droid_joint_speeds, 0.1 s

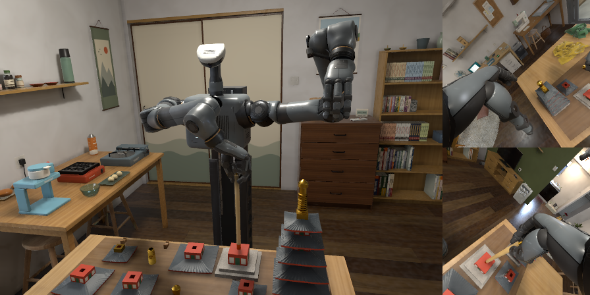R joints 92 8 -58 60 107 -76 -43, 517 236 331, -1 -1 -100, -37 93 0, 3, tips 17 36 123, 24 56 124, 6 56 124, -13 40 62. L joints 28 91 17 95 89 -97 12, 497 505 545, 0 -1 -100, -100 0 0, 96, tips 17 13 122, 29 -106 123, 6 -107 125, -18 -107 121. Torso joints 694. Base. Camera 1344 505 681, -90 -34 -28, -34 94 -4

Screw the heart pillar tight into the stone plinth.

[-0.07, 0.14, -0.06, 0.27, -0.09, 0.19, 0.33, 1.00, 0.000, 0.000, 0.000, 0.000, 0.000, 0.000, 0.000, 0.000, 0.000, 0.000, 0.000, -0.018, 0.01, 0.00, -0.01, 0.01, 0.00, 0.00, 0.01, 0.00, 0.000, 0.000, 0.000, 0.000, 0.000, 0.000, 0.000, 0.000, 0.000, 0.000, 0.000, 0.000, 0.000, 0.000, 0.000, 0.00]
